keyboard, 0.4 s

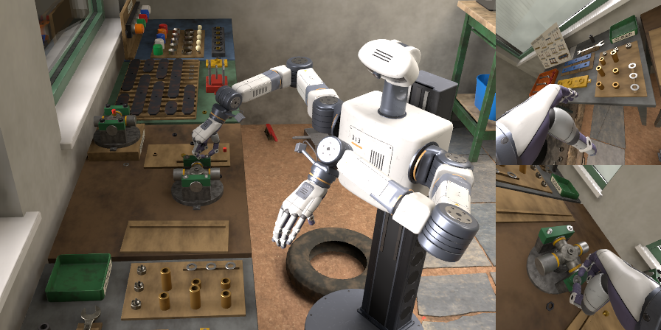R -138 988 1651, 0 100 0, -84 1 -54, 7, tips 17 31 107, 18 61 108, 7 45 63, -10 43 56, -22 42 51. L 123 865 1095, 0 100 0, 79 0 61, 96, tips 15 12 123, 21 -106 124, 4 -106 125, -13 -107 122, -28 -104 102. Base. Camera 1085, 0 52 85, 100 -1 0

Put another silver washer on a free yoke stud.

R> z9 thumb 0 -7 2 index -1 10 1
